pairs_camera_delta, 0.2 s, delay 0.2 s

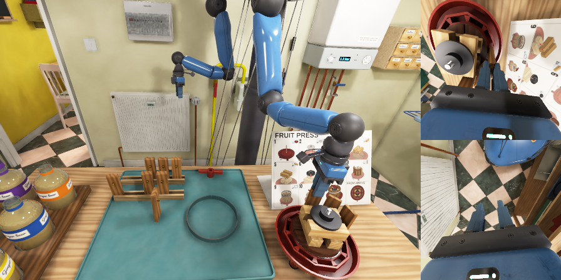R -200 -289 1265, -5 85 53, 41 50 -76, 30. L 334 158 612, -3 85 53, 11 -52 85, 11. Base. Camera 617, 5 -85 -53

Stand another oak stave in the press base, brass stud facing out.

R: position x=+0 y=+0 z=+0 | L: position x=+1 y=+9 z=+2 rotation rx=+0.7 ry=-0.4 rz=+0.8 grip=+15 | base forward=+0 left=+0 turn_left=+0.0
